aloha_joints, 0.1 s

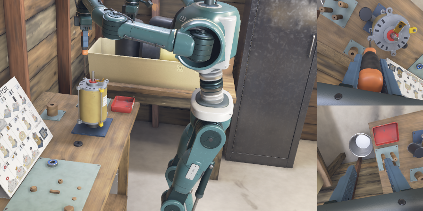R joints 119 69 -105 118 104 -97 48, 375 -305 384, -1 -1 -100, -1 100 -1, 50. L joints 95 -3 -81 55 89 -100 79, 532 -47 376, 1 0 -100, -35 94 -1, 29. Torso joints 483. Base. Camera 67 1611 921, 7 -90 -43, -99 -11 7
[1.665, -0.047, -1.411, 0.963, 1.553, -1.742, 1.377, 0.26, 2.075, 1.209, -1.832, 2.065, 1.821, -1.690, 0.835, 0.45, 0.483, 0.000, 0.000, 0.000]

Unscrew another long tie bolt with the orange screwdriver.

[1.661, -0.050, -1.396, 0.956, 1.544, -1.755, 0.853, 0.01, 2.076, 1.208, -1.831, 2.064, 1.823, -1.692, 0.835, 0.45, 0.483, 0.000, 0.000, 0.000]
